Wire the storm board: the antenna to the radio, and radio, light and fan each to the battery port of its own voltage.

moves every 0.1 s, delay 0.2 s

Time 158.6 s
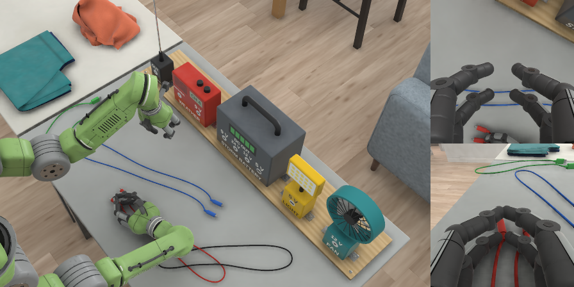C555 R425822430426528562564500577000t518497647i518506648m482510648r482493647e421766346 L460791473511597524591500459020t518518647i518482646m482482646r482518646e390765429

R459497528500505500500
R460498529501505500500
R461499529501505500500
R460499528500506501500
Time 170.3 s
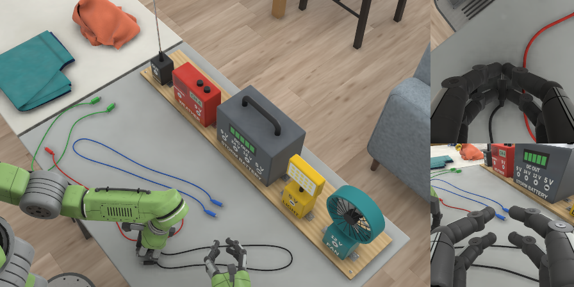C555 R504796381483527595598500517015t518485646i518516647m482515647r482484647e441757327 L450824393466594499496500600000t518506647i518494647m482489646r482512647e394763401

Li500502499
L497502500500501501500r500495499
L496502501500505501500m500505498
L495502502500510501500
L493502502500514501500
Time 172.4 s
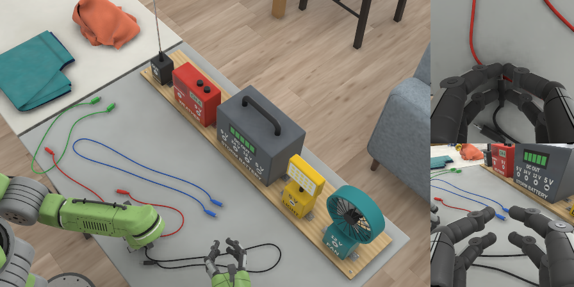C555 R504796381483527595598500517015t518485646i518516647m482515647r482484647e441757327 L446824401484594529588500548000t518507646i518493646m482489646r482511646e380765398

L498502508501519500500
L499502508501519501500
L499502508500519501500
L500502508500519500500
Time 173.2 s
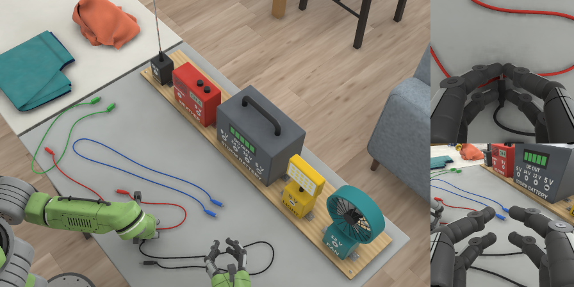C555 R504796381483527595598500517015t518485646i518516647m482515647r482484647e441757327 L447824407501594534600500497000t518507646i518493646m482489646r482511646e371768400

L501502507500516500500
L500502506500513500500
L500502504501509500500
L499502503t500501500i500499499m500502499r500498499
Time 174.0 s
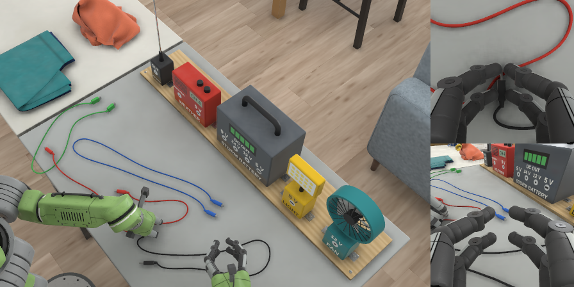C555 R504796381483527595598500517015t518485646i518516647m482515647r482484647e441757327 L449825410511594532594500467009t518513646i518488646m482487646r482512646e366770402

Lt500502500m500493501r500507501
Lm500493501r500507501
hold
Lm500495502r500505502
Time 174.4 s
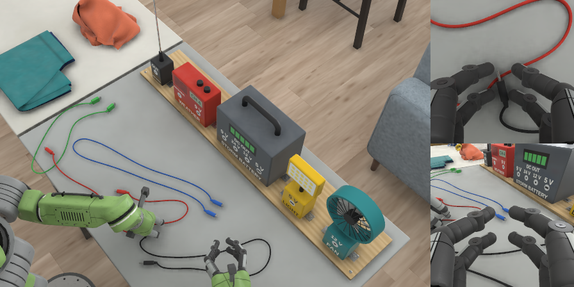C555 R504796381483527595598500517015t518485646i518516647m482515647r482484647e441757327 L449825410511594532594500467020t518518647i518482647m482483646r482517646e366770402

hold
Lr500504502
hold
Lt500498500i500502500m500500501r500500501
L498501499505500499500t500496499i500505498m500503499r500497499
L497500497510499498500t500489496i500515494m500514495r500486495
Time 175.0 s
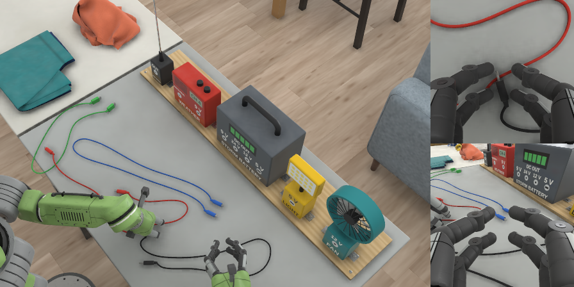C555 R504796381483527595598500517015t518485646i518516647m482515647r482484647e441757327 L449824410511594532594500467019t518518647i518483647m482482646r482518646e366770402

L497500495514497497500t500483492i500525488m500525489r500475489
L498498493516496496500t500482491i500525487m500526487r500474487
L498497492518497495500t500508503i500489505m500495503r500506503
L497498493518497495500t500508504m500492504r500508504
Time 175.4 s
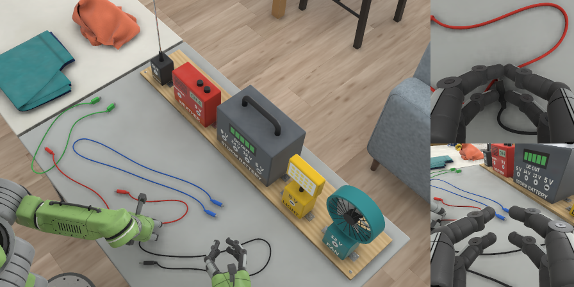C555 R504796381483527595598500517015t518485646i518516647m482515647r482484647e441757327 L449824409514586550596502471000t518507643i518497641m482490643r482509643e366770398

L496501493518496496500m500490504r500510505
L498501493518496496500m500495502
L498500493518497495500m500499500r500503501
L498501493518497496500m500502499r500503501
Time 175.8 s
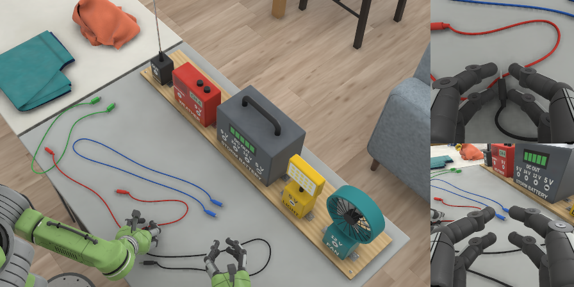C555 R504796381483527595598500517015t518485646i518516647m482515647r482484647e441757327 L449823406515568572597503476014t518515647i518485646m482482647r482515647e369770392

L498502493518496496500
L498502494517496496500
L498503495516497496500
L498504495515497496500
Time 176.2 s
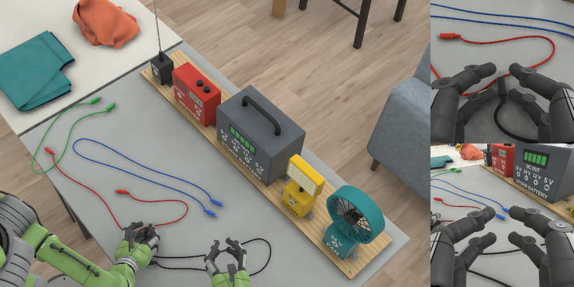C555 R504796381483527595598500517015t518485646i518516647m482515647r482484647e441757327 L448823404515548586598502481014t518515647i518485646m482484647r482516647e374769387

L498505496511498497500
L498505498507498499500r500502500
L498505500503499500500
Lm500501500
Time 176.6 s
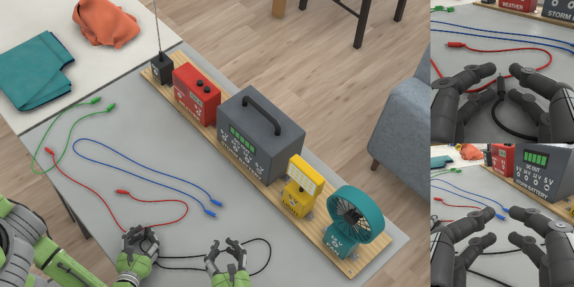C555 R504796381483527595598500517015t518485646i518516647m482515647r482484647e441757327 L448823402514528595599500485014t518515647i518485646m482484647r482515647e382766379

L497504501
Lm500502500
hold
L497504500
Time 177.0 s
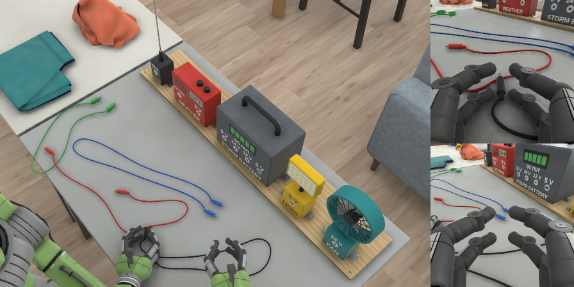C555 R504796381483527595598500517015t518485646i518516647m482515647r482484647e441757327 L448823402514526595599500485014t518515647i518485646m482484647r482516646e385765377

Lt500497500i500502500m500504500r500499501
L497504500t500495500i500505500m500506500r500496500
Lt500495500r500495500
Lt500495500i500505500m500508499r500494500
Lt500495500i500505500m500509498r500494499
Lt500495500i500505500m500510498r500493499
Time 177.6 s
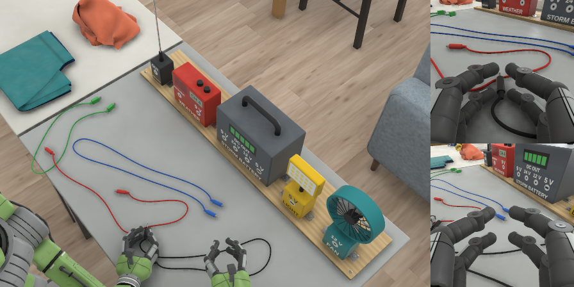C555 R504796381483527595598500517015t518485646i518516647m482515647r482484647e441757327 L448823402514526596599500485004t518509647i518490647m482484648r482513647e385765376

Li500505500m500510498r500493499
Lm500510498r500494500
Lt500497499i500504499m500508497r500497499
Lt500495498i500506497m500511495r500495497
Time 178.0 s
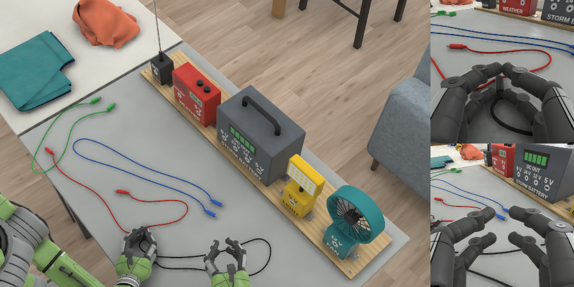C555 R504796381483527595598500517015t518485646i518516647m482515647r482484647e441757327 L448823401514526596599501485000t518506647i518493648m482485649r482508648e385765376

hold
Lt500494498i500507497m500513496r500494498
Lr500495498
Lt500492496i500510495m500516494r500492496
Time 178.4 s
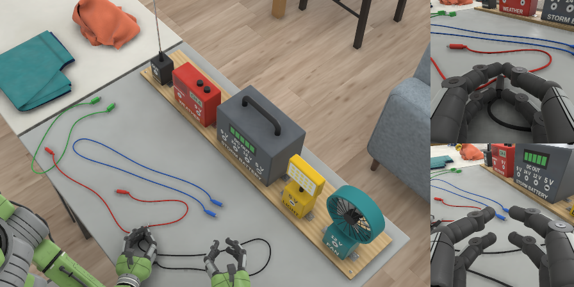C555 R504796381483527595598500517015t518485646i518516647m482515647r482484647e441757327 L448823402514526596599501485000t518505647i518493647m482485648r482506646e385765376

Lt500492496i500512495m500517493r500491496
Lt500491495i500513494m500518492r500490495
Lt500491495i500514493m500519492r500489495
Lt500490495i500515492m500521491r500488494
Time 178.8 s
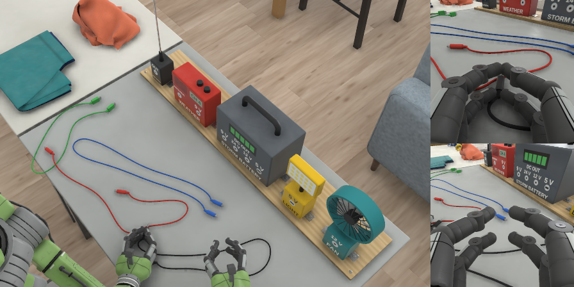C555 R504796381483527595598499517015t518485646i518516647m482515647r482484647e441757327 L448823402514526596599501485000t518504647i518493647m482486648r482505646e385765376

L498503501t500489495i500517492m500522491r500487494
L497493502498499500500t500488494i500518491m500523490r500486493
L495479504498498500500t500487494i500519491m500524489r500485492
L492466511499496499500t500486493i500520490m500523489r500483491
L486462521499495499500t500485493i500521489m500524488r500481490
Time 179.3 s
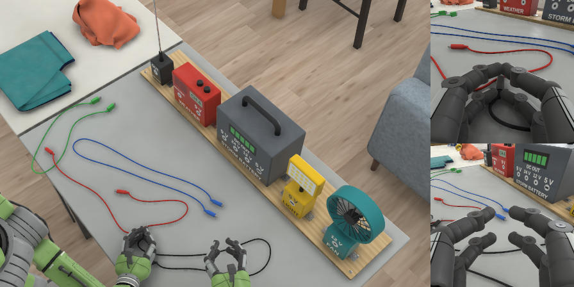C555 R504796381483527595598500517015t518485646i518516647m482515647r482484647e441757327 L448822402513527595599501486000t518504647i518494647m482488648r482505646e384765377

L480470531499493500500t500485492i500523488m500526487r500480489
L476481539500492500500t500484491i500524487m500527486r500479488
L479490545503495500500t500483490i500525486m500528485r500478487
L485494549506499500500i500526485m500529484r500476486e479507522
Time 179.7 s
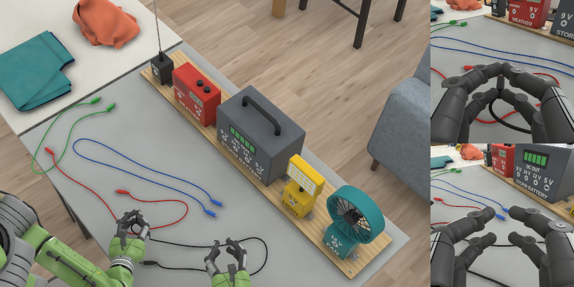C555 R504796381483527595598500518015t518485646i518516647m482515647r482484647e441757327 L441808412506529595600500494000t518504647i518493647m482489648r482506646e372765389

L493495551509504500500t500482490i500527484m500530483r500475486e477509521
L498494550511508500500t500481489i500528483m500531482r500474485e475511520
L499492551511511501500i500529482m500532481r500473483e471511520
L499490551510512501500t500480488i500531481m500533480r500472483
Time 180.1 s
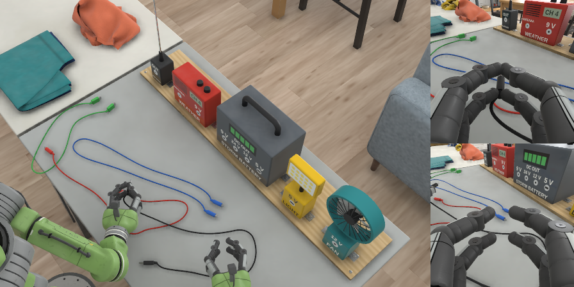C555 R504796381483527595598500518015t518485646i518516647m482515647r482484647e441756327 L436805430506523597600501494000t518503646i518493647m482489648r482506646e364768396

L497489551508512502500t500479487i500532480m500534479r500471481
L495489551507511502500t500478487m500535479r500470481
L493492551506511502500
L492495551505510502500
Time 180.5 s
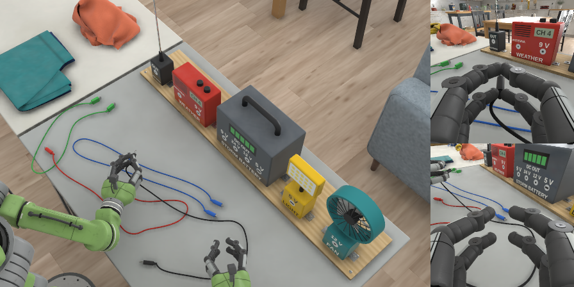C555 R504796381483527595598500517015t518485646i518516647m482515647r482484647e441756327 L437801453521509597597505478000t518503646i518494647m482489648r482506646e351771404

L490498551503509502500
L488501551501508502500
L486504551500508502500
L485507550498508502500
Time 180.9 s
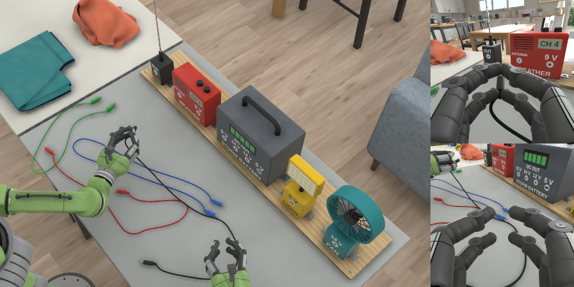C555 R504796381483527595598500517015t518485646i518516647m482515647r482484647e441756327 L434798475535504594593510465000t518503646i518494647m482489648r482506646e340772406

L485510549496507502500
L485511550495507502500
L487511551494509502500
L488509551492510502500
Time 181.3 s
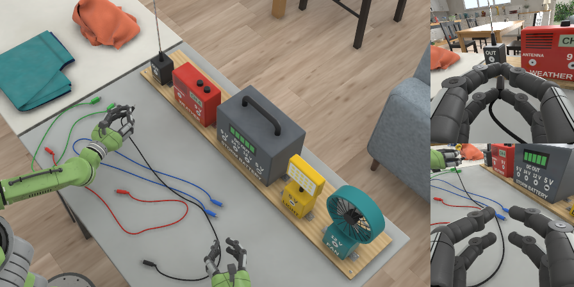C555 R504796381483527595598500517015t518485646i518516647m482515647r482484647e441756327 L428802499546509588588512453000t518503646i518494647m482489648r482506646e338773405

L491503549490512501500
L494497546490513500500
L498500541491512500500
L502507534491509501500
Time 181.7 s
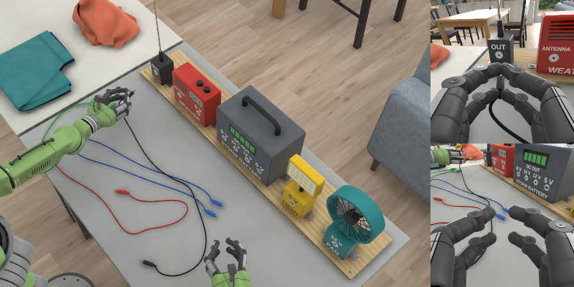C555 R504796381483527595598500517015t518485646i518516647m482515647r482484647e441756327 L425805520559519578578507438000t518503646i518494647m482489648r482506646e345767414

L506511524494506501500
L509511514
L506507505
L502501500
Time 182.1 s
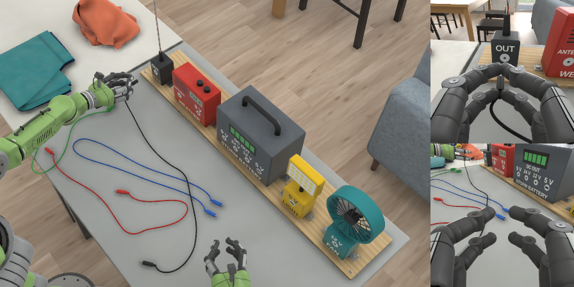C555 R504796381483527595598500517015t518485646i518516647m482515647r482484647e441756327 L426807532568527568571501429000t518503646i518494647m482489648r482506646e350764425

hold
hold
hold
hold
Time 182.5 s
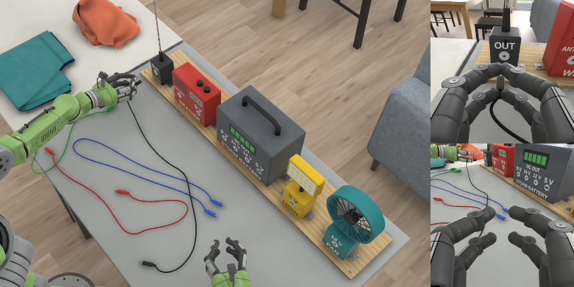C555 R504796381483527595598500517015t518485646i518516647m482515647r482484647e441756327 L428809534568527568570501429000t518503646i518494647m482489648r482506646e351765427

hold
L499500500
hold
hold
L506499506501503498500
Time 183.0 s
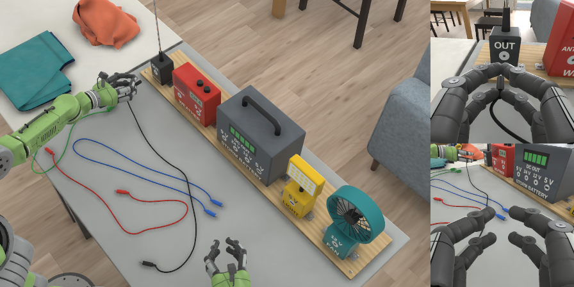C555 R504796381483527595598500517015t518485646i518516647m482515647r482484647e441756327 L428810534568527568570501429000t518503646i518494647m482489648r482506646e351765428

L513498513502506496500t500473481i500540471m500542470r500463473
L516498515502505496500t500471480i500541469m500544468r500461471
L515499513501503498500i500541468r500461470
L511499510m500544468
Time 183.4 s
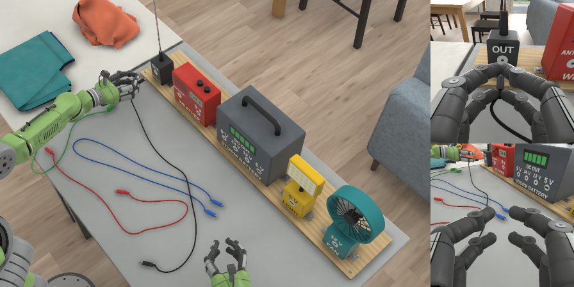C555 R504796381483527595598500517015t518485646i518516647m482515647r482484647e441756327 L432809537573523565567500425000t518503646i518494647m482489647r482506646e354768433

L508498507
L506498504
L504498504
L502500502
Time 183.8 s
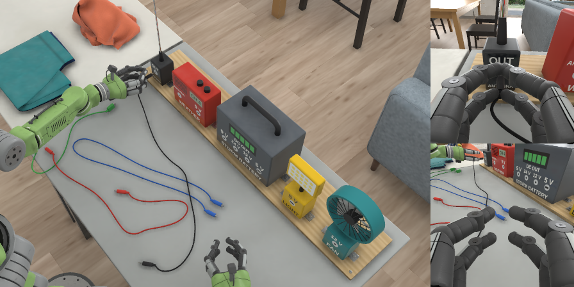C555 R504796381483527595598500517015t518485646i518516647m482515647r482484647e441756327 L437809542574522564565499424000t518503646i518494646m482489647r482506646e357768438

hold
hold
hold
L502498503
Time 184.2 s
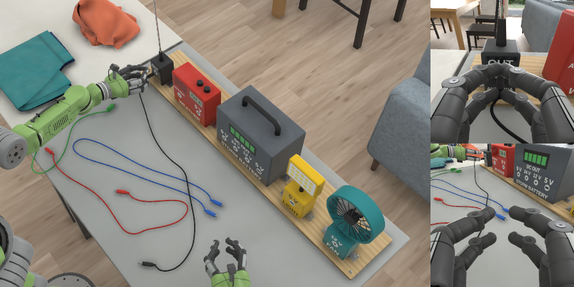C555 R504796381483527595598500517015t518485646i518516647m482515647r482484647e441756327 L438809542574523564565499424000t518503646i518494646m482489647r482506646e357767439

L504498505
L505498505
L505498505
hold
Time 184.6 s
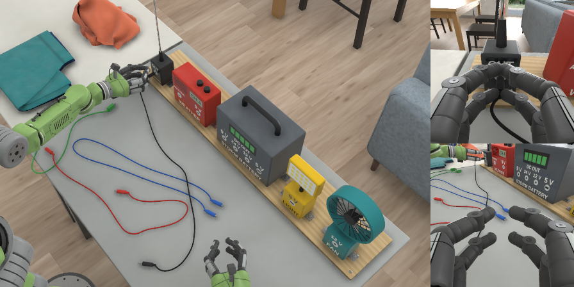C555 R504796381483527595598500517015t518485646i518516647m482515647r482484647e441756327 L439809543574523564565499424000t518503646i518494646m482489647r482506646e358767440

L504497504
hold
hold
L505496505
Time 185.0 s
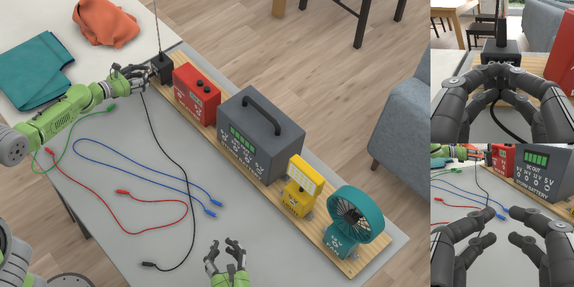C555 R504796381483527595598499517015t518485646i518516647m482515647r482484647e441756327 L439809543574523564565499424000t518503646i518494646m482490647r482506645e359767441

L506496506
L506497506
L505497504
L505497505r500461471
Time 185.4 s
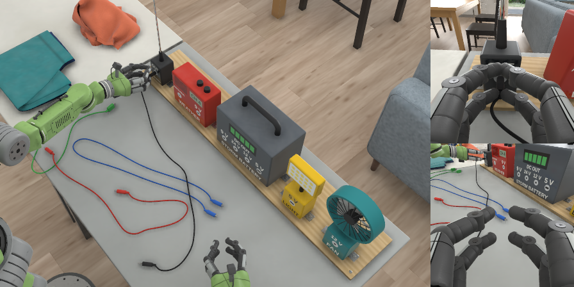C555 R504796381483527595598500517015t518485646i518516647m482515647r482484647e441756327 L440809544574523564565499424000t518503646i518494646m482489647r482506645e359766442

hold
hold
L503498503
L502498502
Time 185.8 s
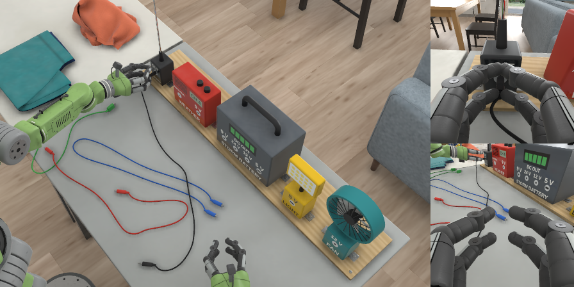C555 R504796381483527595598499517015t518485646i518516647m482515647r482484647e441756327 L440809544574524563565499424000t518503646i518494646m482489647r482506645e359766442

L501498501
L500498500
L500498499
L499498499
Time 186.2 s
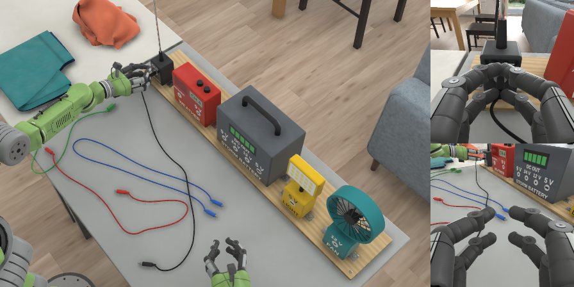C555 R504796381483527595598500517015t518485646i518516647m482515647r482484647e441756327 L440809544574523564565499424000t518503646i518494646m482489647r482506646e359767441

hold
hold
hold
Li500541469m500543469
Lt500481487i500531479m500534479r500471481
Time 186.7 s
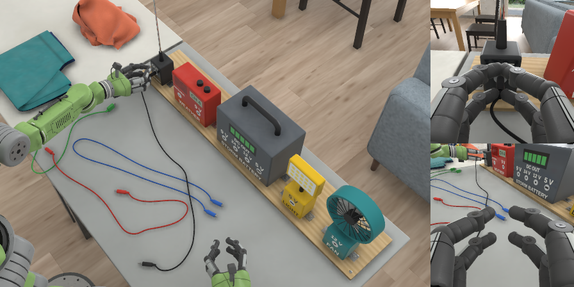C555 R504796381483527595598500517015t518485646i518516647m482515647r482484647e441756327 L440809544574523564565500424000t518503646i518494647m482490647r482506646e359767441

Lt500498496i500510493m500513492r500492494
Lt500511501i500493500m500497499r500508501
Lt500511501i500490501m500495499r500510501
L499499499m500495500r500511502
Lm500496500r500505501
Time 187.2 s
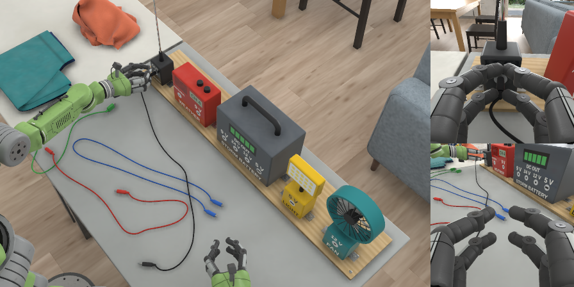C555 R504796381483527595598500517015t518485646i518516647m482515647r482484647e441756327 L440809544574522564565500424006t518512646i518490646m482487646r482511646e359767441

Lm500499500
Lr500499500
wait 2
L488497492500499500500t500503500i500497500m500498500r500502500
L476494485501498500500
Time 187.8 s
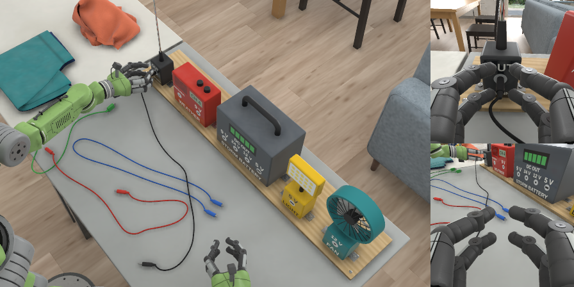C555 R504796381483527595598500517015t518485646i518516647m482515647r482484647e441756327 L440809544574522564565500424015t518516647i518485647m482484646r482516647e359767441

L468485482501497500500t500502500i500498500
L468474481500497499500
L480464481500497498500
L494457481500498497500
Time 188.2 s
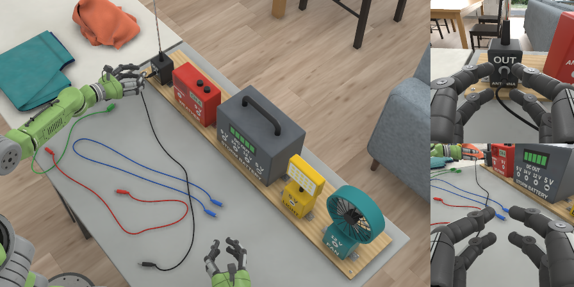C555 R504796381483527595598500518015t518485646i518516647m482515647r482484647e441756327 L431806539572522566567500426020t518518647i518482647m482482646r482517647e353767432

L506458484498495492500
L511464488497492487500
L513471491496491485500
L513475493495490485500
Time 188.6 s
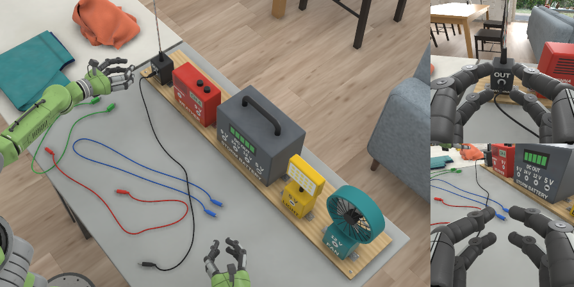C555 R504796381483527595598500517015t518485646i518516647m482515647r482484647e441756327 L428787530569518570572492431020t518518647i518482647m482482646r482518647e348758420

L514479493494490485500
L514483491494491485500
L514485488493491485500
L514489486492491485500e505499496
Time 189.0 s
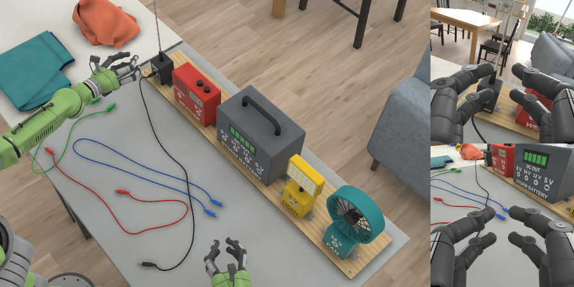C555 R504796381483527595598500517015t518485646i518516647m482515647r482484647e441756327 L434777527561510579577470444020t518518647i518482647m482482646r482518647e350755418

L513491484491491486500e504504495
L511495481490492487500
L509498479490492488500
L508500478489492488500
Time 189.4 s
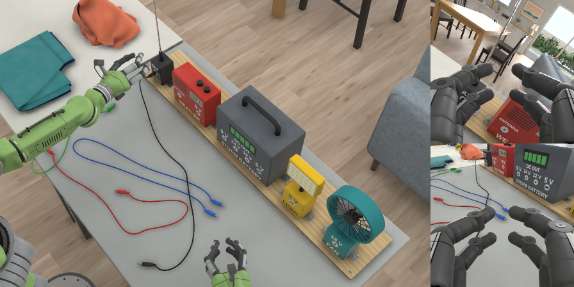C555 R504796381483527595598500517015t518485646i518516647m482515647r482484647e441757327 L440773521551508585575448460020t518518647i518482647m482482646r482518647e351755416

L507503476488491488500
L506505474487491490500
L504509473487492491500
L502511471486492491500
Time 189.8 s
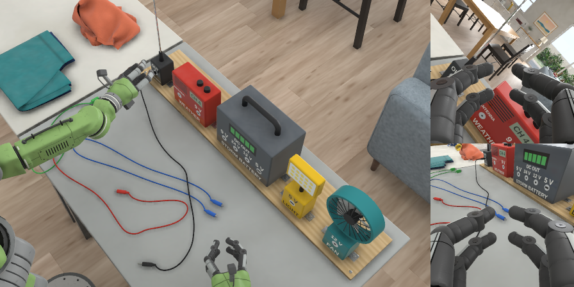C555 R504796381483527595598500517015t518485646i518516647m482515647r482484647e441757327 L444774511542515590568429480020t518518647i518482647m482482646r482518647e353754414

L501513470486491492500
L500514469485491493500
L499516467484491494500
L498517465484491495500
